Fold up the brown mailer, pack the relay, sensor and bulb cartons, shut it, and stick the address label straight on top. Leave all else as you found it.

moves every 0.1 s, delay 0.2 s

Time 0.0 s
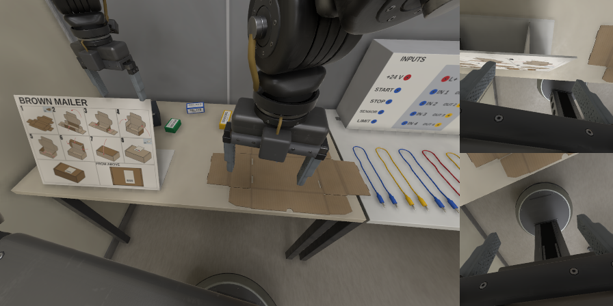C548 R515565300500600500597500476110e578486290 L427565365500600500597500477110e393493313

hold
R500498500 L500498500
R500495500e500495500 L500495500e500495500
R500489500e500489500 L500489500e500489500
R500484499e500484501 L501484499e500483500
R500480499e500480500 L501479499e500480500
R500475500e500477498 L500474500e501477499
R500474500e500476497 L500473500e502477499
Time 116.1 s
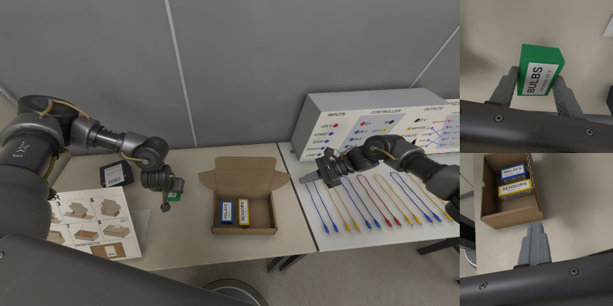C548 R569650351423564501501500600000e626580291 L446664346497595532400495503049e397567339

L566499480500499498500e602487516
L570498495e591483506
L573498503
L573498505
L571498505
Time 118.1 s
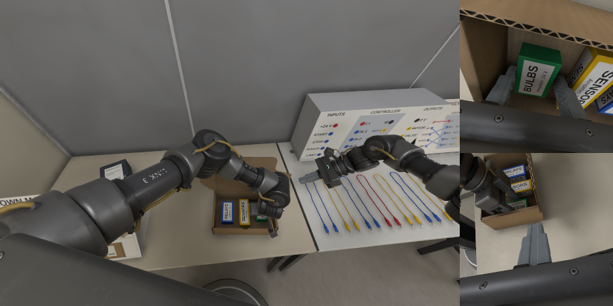C548 R569650351423564501501500600000e626580291 L532687335501595531400500502054e484586330

hold
hold
L499472499499499500500
L497445497498498498500
L487439489494491493500e480455525
L472450476488483489495e463458529
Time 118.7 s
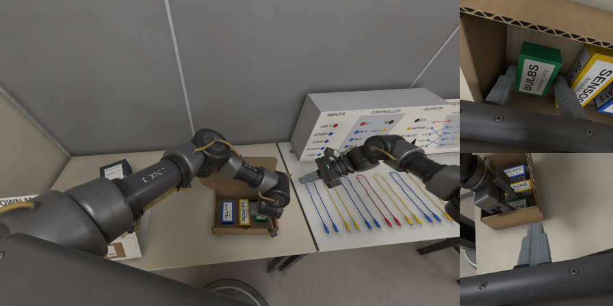C548 R569650351423564501501500600000e626580291 L532683335500595531400500501054e484584332

L458466465482475484500e439476530
L450477460479470480490
L444483469478468479500
L440484483478470480492
L437484499480473482500
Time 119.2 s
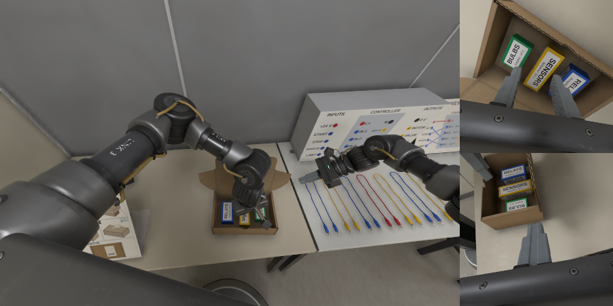C548 R569650351423564501501500600000e626580291 L517661322516598512408519467041e459569346

L437485511483476484492
L438485518484478485500e380497457
L439485521484478484492e392491445
L444487529483476483500e411489441
L450492540482474482483
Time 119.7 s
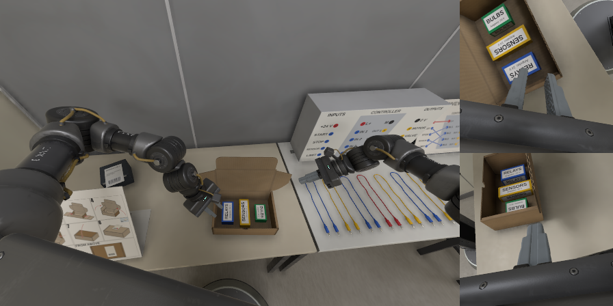C548 R570650351423564501501500600000e626580291 L486653322544590495442524422025e397574338

L462497553482473482500
L474501559483474483500
L492502553487481487500
L507502537492489492500
L511501519
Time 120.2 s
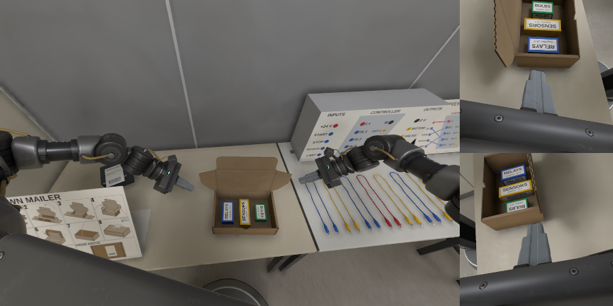C548 R570650351423564501501500600000e627580291 L464649345572570496488507401000e368571316

L505500506499498499500
hold
L499500499
hold
R495500503
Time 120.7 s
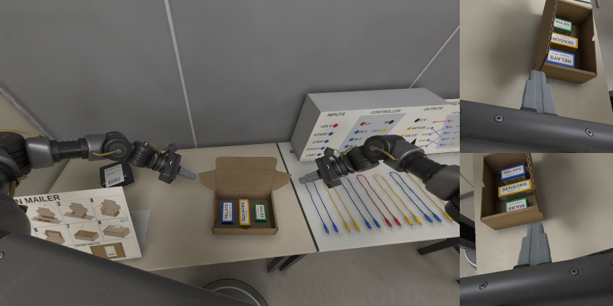C548 R569650351423564501501500600000e626580291 L465650355577564499499500400000e370574318

R486500508
R481500509 L503500499
R483499504 L507500497501500500500
R488499500 L509500496
R493500498 L508500497
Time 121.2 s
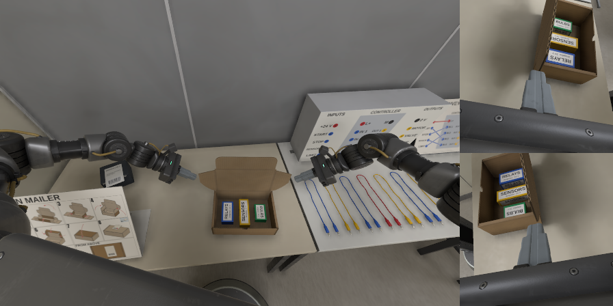C548 R565650353423564500501500600000e623581293 L465650355577564499499500400000e370574318

R495500497 L505499497
R495500494 L504499494
R494499490 L504499490500500500500
R493499486 L506500486
R491500482 L508500481
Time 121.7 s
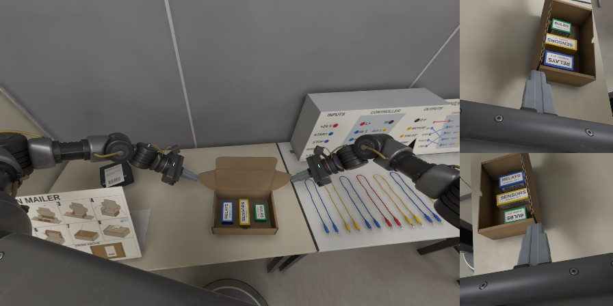C548 R561650352424564501501500600000e624582292 L468650353576565500499501400000e370575318

R488500478 L511500477e498500498
R483500477 L516500476
R477500478 L522500478
R474501483e503507493 L526501483
R472501488 L528502488
